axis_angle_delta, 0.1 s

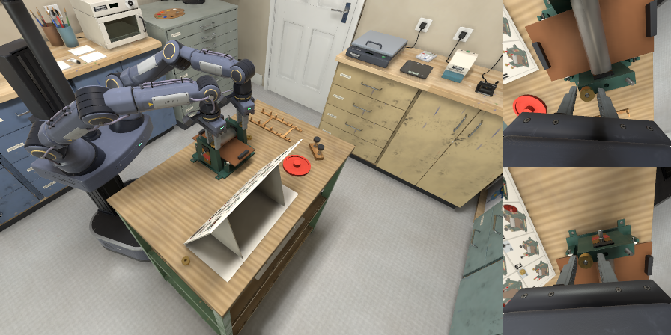R 592 11 151, 0 0 -100, -88 47 0, 36. L 654 161 151, 0 1 -100, -73 69 1, 36. Base. Camera 914 -609 777, -18 65 -74, 95 30 4

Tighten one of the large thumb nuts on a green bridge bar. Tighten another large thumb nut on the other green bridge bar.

right position: 0.1 -0.1 -0.1; rotation: 0.00 0.00 1.00 24.5
left position: 0.1 -0.1 -0.1; rotation: 0.00 0.00 1.00 24.5
base: 0.0 0.0 0.0
